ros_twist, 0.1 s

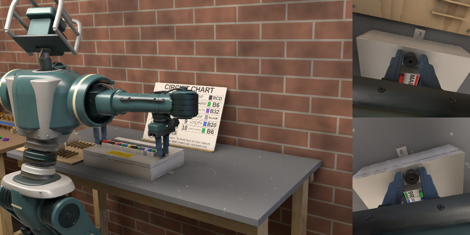R 308 -293 78, 0 0 -100, -100 3 0, 29. L 307 51 76, 0 0 -100, 100 -3 0, 29. Base. Camera -883 -1242 569, 78 58 -23, 59 -81 -3

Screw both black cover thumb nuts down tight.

right_twist: {linear: {x: 0.010, y: 0.000, z: -0.004}, angular: {x: -0.01, y: 0.01, z: 1.84}}
right_gripper: {position: 0.029}
left_twist: {linear: {x: 0.000, y: 0.000, z: 0.000}, angular: {x: 0.00, y: 0.00, z: 1.84}}
left_gripper: {position: 0.029}
cmd_vel: {linear: {x: 0.000, y: 0.000}, angular: {z: 0.00}}
